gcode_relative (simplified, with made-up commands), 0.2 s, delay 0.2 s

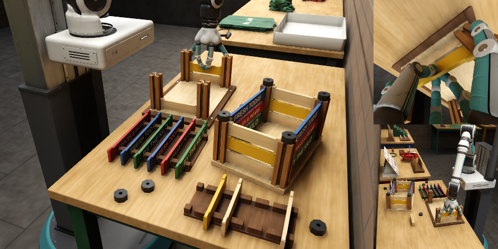R 325 338 93, 0 -15 -99, 1 -99 15, 5, tips 0 -9 146, 89 -29 145, 7 10 147, -6 10 146, -90 -29 145. Base. Camera 722 -842 558, -32 80 -51, 93 38 0

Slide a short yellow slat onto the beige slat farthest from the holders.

G91 G1 X0.0 Y0.0 Z0.0 A0.0 B0.0 C0.0 S8.1
M100 (thumb) 0.0 -1.3 -0.4
M100 (middle) 0.5 1.0 -0.3
M100 (ring) -0.5 1.0 -0.3
